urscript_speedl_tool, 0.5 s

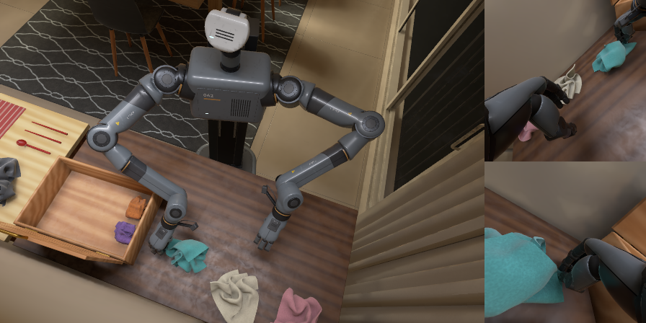R -216 1249 238, -6 100 -8, -61 -9 -79, 0, tips 17 44 121, 24 58 124, 6 57 124, -13 53 121. L 165 1122 264, -1 100 0, 48 0 88, 42, tips 17 -17 123, 26 -76 125, 6 -76 125, -15 -76 121. Base. Camera 2074, 7 89 45, 100 -8 0

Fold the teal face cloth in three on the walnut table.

speedl(in_tool([0.023, 0.004, -0.136, -0.01, 0.00, -0.12]), a=5) # right
rq_move(255) # right
set_thumb([0.002, 0.002, -0.001]) # right
set_index([-0.002, -0.002, -0.001]) # right
set_middle([0.000, -0.003, -0.001]) # right
set_ring([0.000, 0.000, 0.000]) # right
speedl(in_tool([0.000, 0.000, 0.000, 0.00, 0.00, 0.00]), a=5) # left
rq_move(142) # left
set_thumb([0.000, 0.000, 0.000]) # left
set_index([0.000, 0.000, 0.000]) # left
set_middle([0.000, 0.000, 0.000]) # left
set_ring([0.000, 0.000, 0.000]) # left
set_base([0.000, 0.000, 0.000])
